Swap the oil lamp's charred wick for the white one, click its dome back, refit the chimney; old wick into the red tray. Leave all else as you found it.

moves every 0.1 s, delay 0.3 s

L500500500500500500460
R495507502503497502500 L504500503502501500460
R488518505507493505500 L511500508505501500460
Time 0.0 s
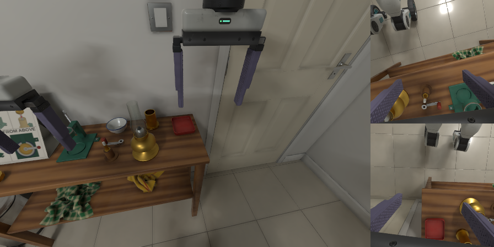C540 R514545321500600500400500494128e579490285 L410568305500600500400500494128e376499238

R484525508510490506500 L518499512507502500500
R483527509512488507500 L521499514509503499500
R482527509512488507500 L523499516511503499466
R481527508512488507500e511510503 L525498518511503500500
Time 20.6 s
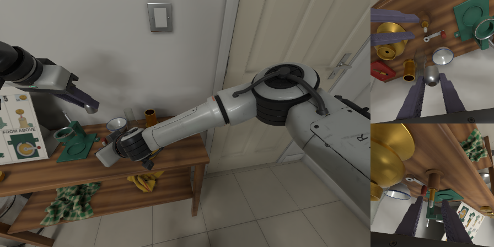C540 R426599334432558546444500417040e540529303 L420562348507582557401500512032e373508247

R485510509
R483510511
R484508511
R488506509e490512497
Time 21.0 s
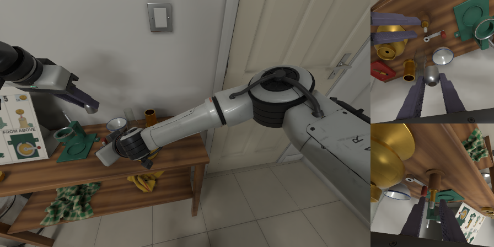C540 R424601336432558546444500417025e539529303 L420562348507582557401500512032e373508247

R491503506e496513499
Re498505499
hold
hold
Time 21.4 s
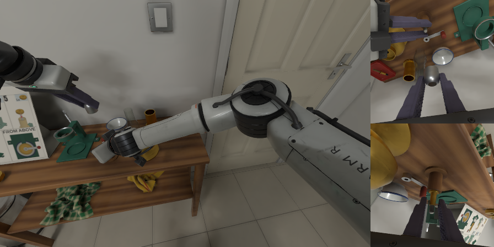C540 R418604340432558546444500417025e532534301 L420562348507582557401500512032e373508247

R500499501501500501484
hold
R500500500500500500500
hold
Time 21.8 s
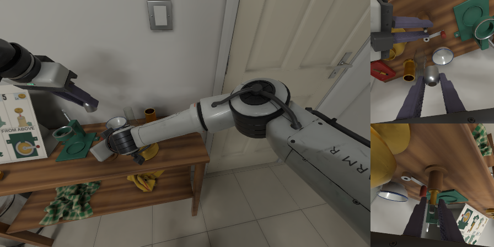C540 R417603341432557546444500417025e531534300 L420561348507582557401500512032e374508247

hold
hold
R500500500500500500497
R500500500500500500497
R500500500500500500497
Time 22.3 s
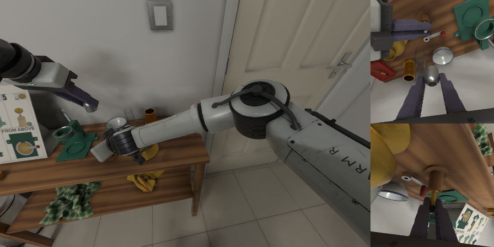C540 R417603341432557546444500417012e531535300 L420561348507582557401500512032e374508247

R500500500500500500497
R500500500500500500505
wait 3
R500492500
R500483500
R500473500
R501466500
R507461501
R515459503500499500500
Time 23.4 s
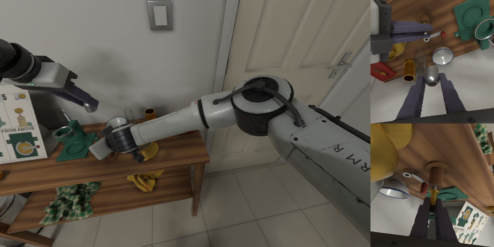C540 R417599341432557546444500417012e532532300 L420561348507582557401500512032e374508247

R527465506499498500500
R538475509499497500500
R544482510500497500500
R545488510500498500500
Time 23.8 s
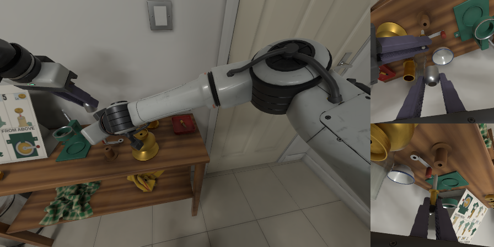C540 R421583341432557546444500417012e536518299 L420561348507582557401500512032e374508247

R541496509500498500500e536488498
R536504508500498499500e530494498
R527506506e523499499
R519507504e515500499
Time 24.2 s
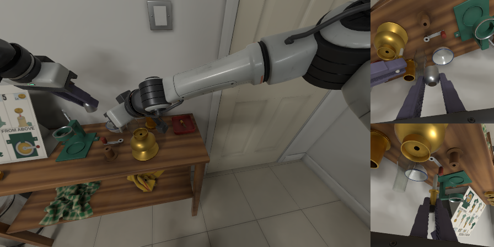C540 R439573345430557543447500415012e555509300 L420561348507582557401500512032e373508247

R509504503500500500500e507501500
hold
R500500500
hold
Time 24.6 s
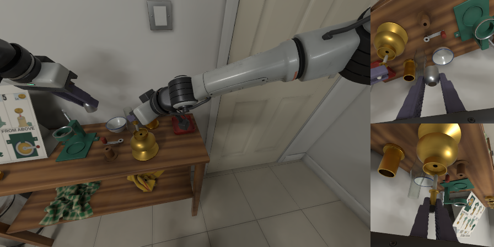C540 R452575348430557542449500414012e565508299 L420561348507582557401500512032e373508247

R500502500
R500508500
R500514500
R500514500
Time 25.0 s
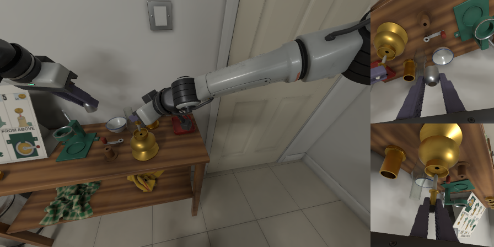C540 R452576348430557542449500414012e566508299 L420561348507582557401500512032e374508247

R501512500
R501514500
R500519500
R500520500
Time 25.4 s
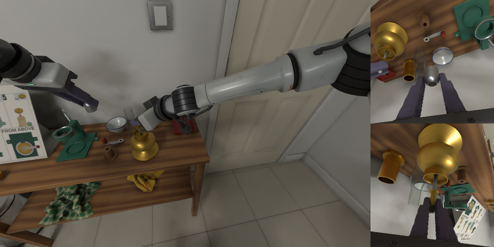C540 R452581348430557542449500414012e567513301 L420561348507582557401500512032e374508247

R500516500500500500524
R500509500
hold
hold
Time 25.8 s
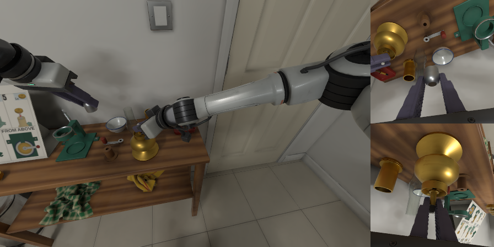C540 R453589348430557542449500414012e567521303 L420561348507582557401500512032e374508247

hold
hold
hold
hold
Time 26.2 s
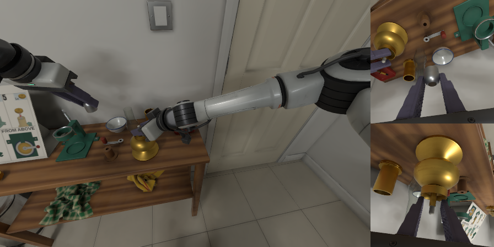C540 R452591348430557542449500414036e568523304 L420561348507582557401500512032e374508247

R510498494 L508503500
R521497487500500500540 L518507501
R531497483500500500540 L530510501
R535498480500500500540 L537514501
R534498479500500500540 L542517500
R531499481499500500540 L546518500e522491527
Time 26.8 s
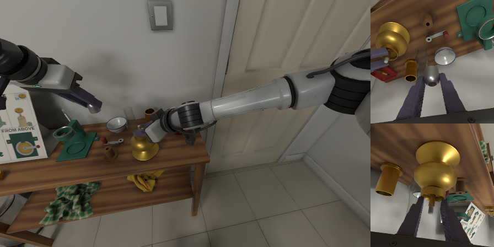C540 R457590346430557542449500414036e573523303 L424563348507582557401500512032e375506249

R526500485499500500524 L543520500
R519501489 L536519501
R509500494 L526515500
R502500498 L518511500
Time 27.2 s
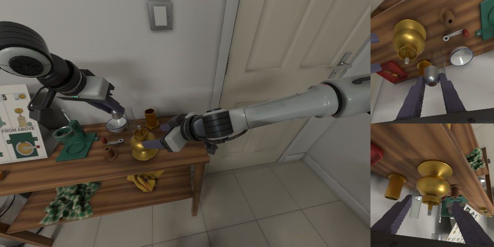C540 R472589337430557542449500414096e589524299 L442570348506582557401499512032e384501259

L509506500
hold
hold
hold
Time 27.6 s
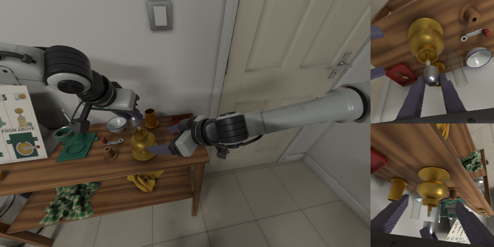C540 R477589334430557542449500414100e595525296 L455577348507582557401500512032e392499268

hold
L499508500
L499517500
L500522500
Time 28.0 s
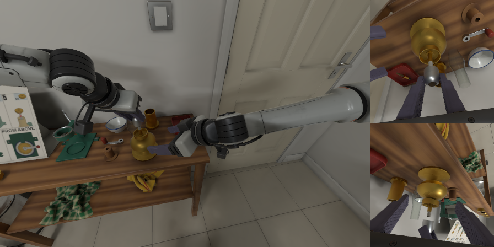C540 R477589334430558542449500414100e595525296 L455577348507582557401500512032e393499268

L500522500
L500518500
L500514500
L500510500
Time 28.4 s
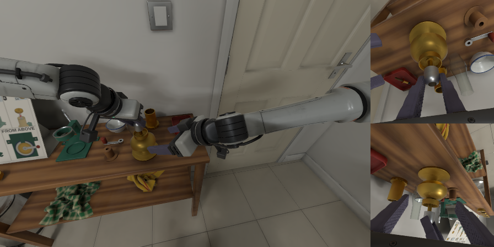C540 R477589334430558542449500414100e595525296 L455585348507582557401500512032e393501270

L500507500500500500510
L500503500500500500509
hold
hold
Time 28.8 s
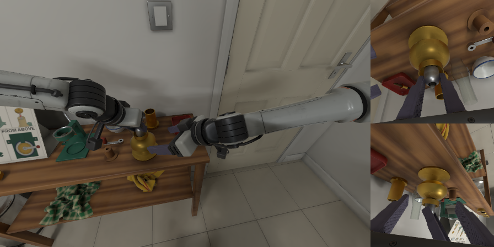C540 R477589334430558542449500414100e594524296 L455591348507582557401500512032e393504272

hold
hold
L500498501
L500488502
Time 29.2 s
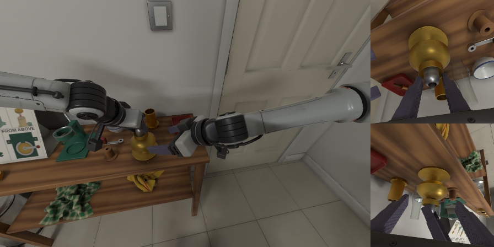C540 R477589334430558542449500414100e594525296 L455591348507582557401500512041e393504272

L501478503
L500483502
hold
hold
L500501500500500500473
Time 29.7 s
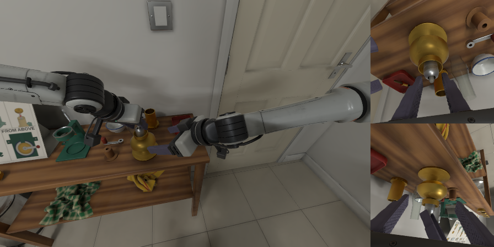C540 R477589334430558542449500414100e594525296 L455586349507582557401500512041e394502271

hold
hold
hold
hold
hold
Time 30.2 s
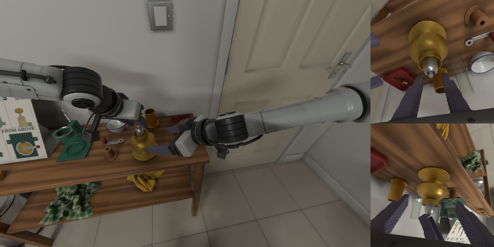C540 R477589334430558542449500414100e594525296 L455585349507582557401500512041e394501271

hold
L500504500e498505502
L500509500
L500510500
L500513499
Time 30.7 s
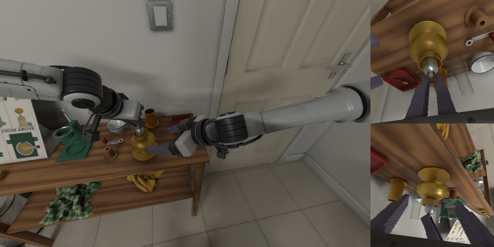C540 R477589334430558542449500414100e594525296 L455585349507582557401500512014e394501271

L499516499
L499520499
hold
hold
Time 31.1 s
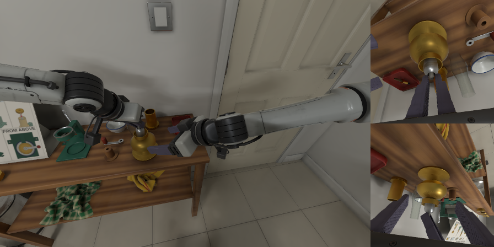C540 R477589334430557542449500414100e594525297 L455586350507581558401500512014e393503272

hold
L498508500
L498497500496500500528
L499495500
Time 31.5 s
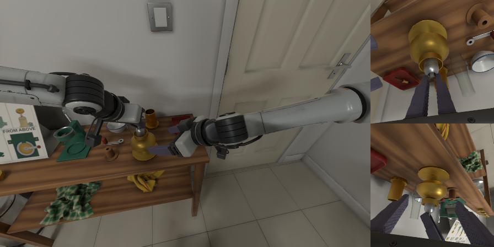C540 R477589334430557542449500414100e594525297 L456586350507580560401499512015e393503272

hold
L500498500
hold
hold
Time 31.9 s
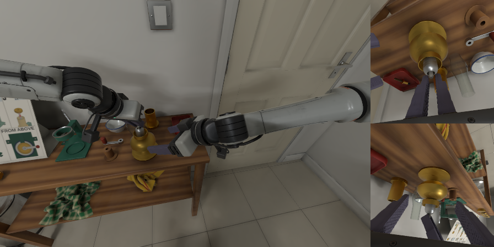C540 R477589334430558542449500414100e595524296 L455585349507582557401500512018e393502271

L500501500
L500508499
L500516498
L500516498
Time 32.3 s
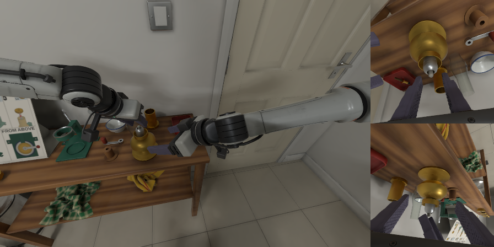C540 R477589334430558542449500414100e595524296 L455584349507582557401500512043e393502271

L500512499
L500507499
hold
L500500500
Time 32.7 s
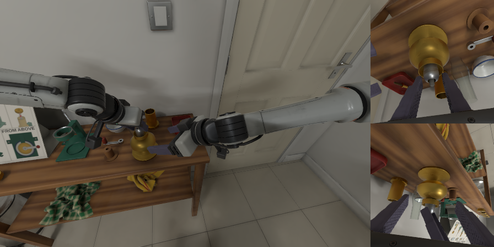C540 R477589334430558542449500414100e595525296 L455590349507582557401500512043e393504272

L500500500500500500484
hold
hold
hold
hold
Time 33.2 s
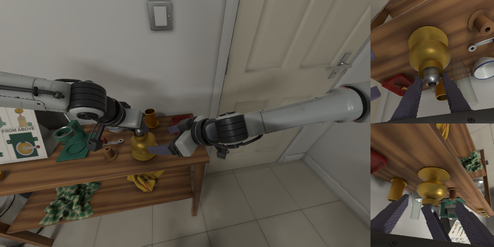C540 R477589334430558542449500414100e594525296 L455591348507582557401500513041e394504273

hold
L500499500500500500490
L500498500
hold
hold
L500498500500500500512
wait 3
L499497499500500500526
L499489497
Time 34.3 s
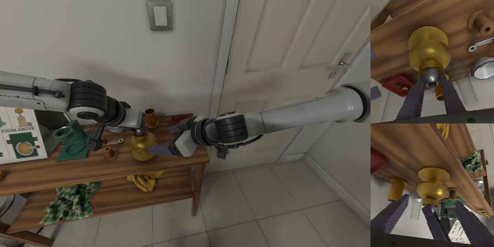C540 R477589334430558542449500414100e595525296 L455591348507582557401500513038e394504272

L499481494500499500500
L498476492501498500500
L491478499501496500500e493495489
L481483512501495500500
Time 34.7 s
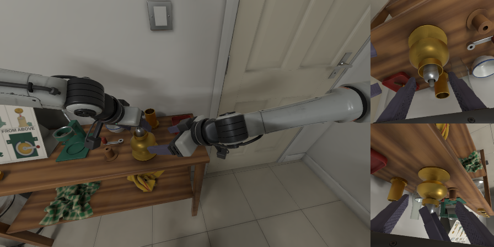C540 R477589334430558542449500414100e595525296 L455588348507582557401500513070e393503271

L474491524501495500500
L471499530502495500500
L473505530502496500500
L476509527502496500500
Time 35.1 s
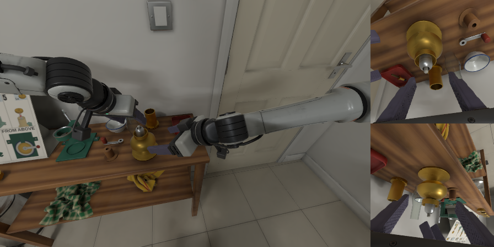C540 R477589334430558542449500414100e594524296 L451579349504581559400500507070e391500267

L483512521502496500500
L490514514501497500500
L495511507
L498505502
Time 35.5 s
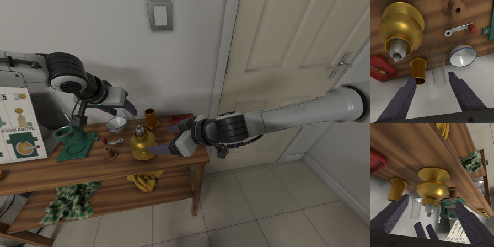C540 R477589334430558542449500414100e595524296 L439580361500580560400500500070e390504268

hold
L501500500
hold
L500504505500500500480
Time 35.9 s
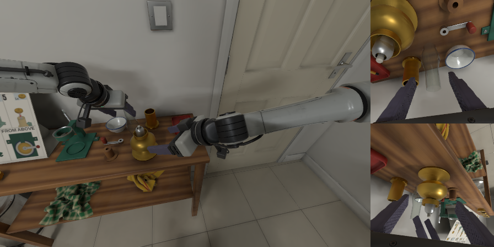C540 R477589334430558542449500414100e595524296 L436585365499579561400500498070e390506271

L500511514
L500517520
L500518522
L500514519501500500500
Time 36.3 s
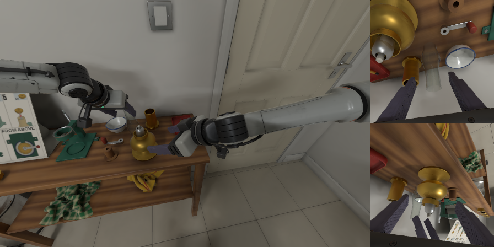C540 R477589334430558542449500414100e594524296 L436585366499579561400500498070e391506271

L500508514
L500504508
L500501503
hold
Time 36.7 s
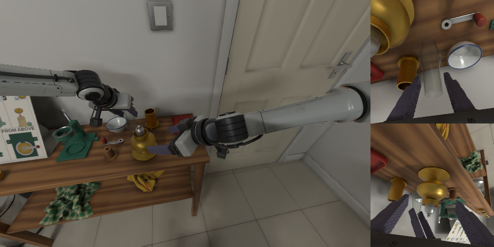C540 R477589334430558542449500414100e594524296 L436592375499579561400500498050e395511278

L500500500500500500483
hold
L500500500
hold
hold
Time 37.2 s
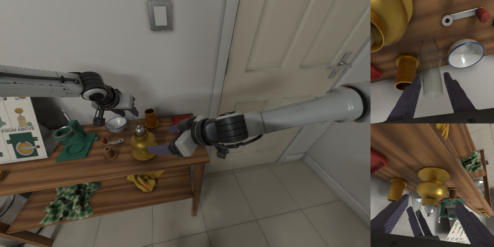C540 R477589334430558542449500414100e594524296 L436593377499579561400500498050e397512279

hold
hold
L500500500500500500495
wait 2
L500487500
L500473500e497492494
L500462500e497489492
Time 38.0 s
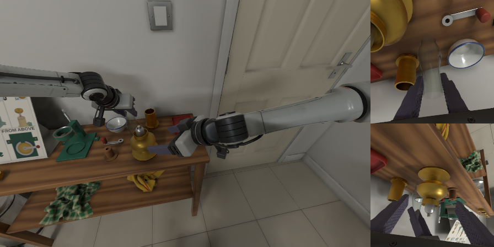C540 R477589334430558542449500414100e595524296 L436593377499579561400500498037e397512279

L500456500500501500500
L500452500500502500500
L501451499500503500500
L504452496500504500500
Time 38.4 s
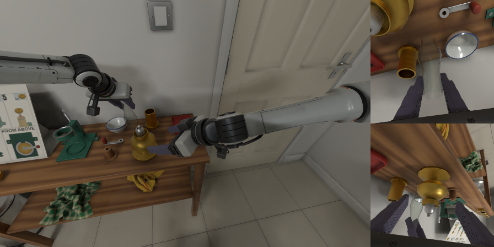C540 R477589334430558542449500414100e595524296 L436581377499579561400500498037e396508277

L507455491500504500500
L514464481501504500500
L521474471500504500500
L525486464500504500500e494490485
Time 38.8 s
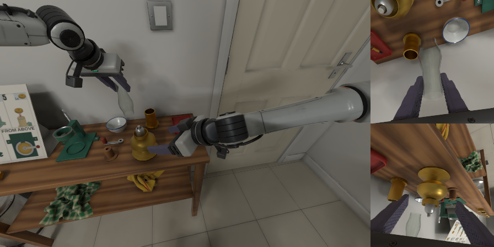C540 R477589334430558542449500414100e595524296 L437559376502579561400500503037e395501272

L527497462500504500500e494493487
L524505466500503500500
L520509472499502500500
L515511479
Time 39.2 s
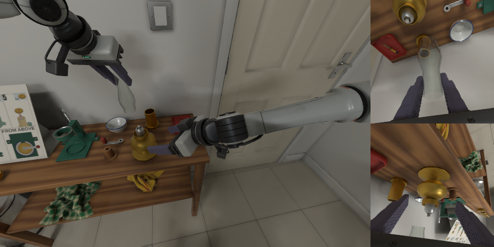C540 R477589334430558542449500414100e594524296 L447550362506578562400500509037e393496265

L510509486
L504505493
L501502498
hold
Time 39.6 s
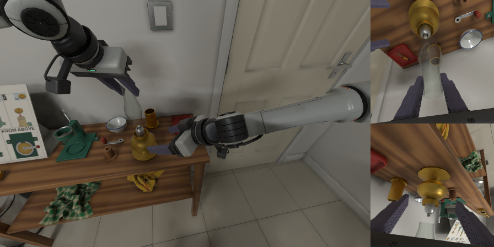C540 R477589334430558542449500414100e594524296 L455553351507579561401500512037e393493262

hold
L501511500
L501521500
L501524501
L501521500
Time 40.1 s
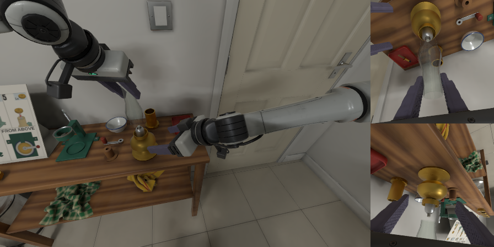C540 R477589334430558542449500414100e595524296 L455554350507579561401500512037e393493262

L500517500e498508505
L500513500
L500509500
L500506500500500500535
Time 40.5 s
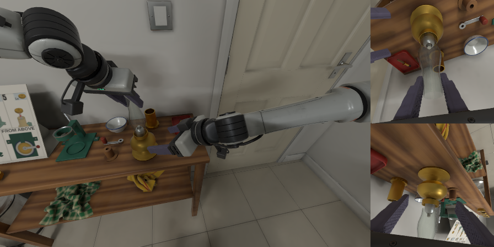C540 R477589334430558542449500414100e594524296 L456564350507579561401500512037e393495264

hold
hold
hold
hold
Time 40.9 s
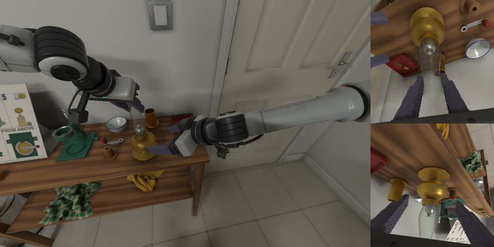C540 R477589334430558542449500414100e594524296 L456568350507579561401500512037e392497265

hold
L500500500
hold
hold
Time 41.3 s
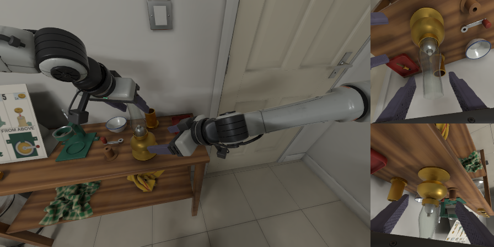C540 R477589334430558542449500414100e594524296 L456568350507579561401500512072e392497265

L498493486
L496487471500501500528
L496485463
L495488460500500500500
L495492462
L496495465e487502481
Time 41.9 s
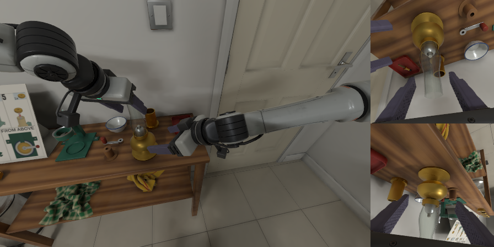C540 R477589334430558542449500414100e594524296 L455565344508579561401500512072e390495261

L497497472e490503486
L497499480e493502489
L498500490e497501494
L500500497e500500499
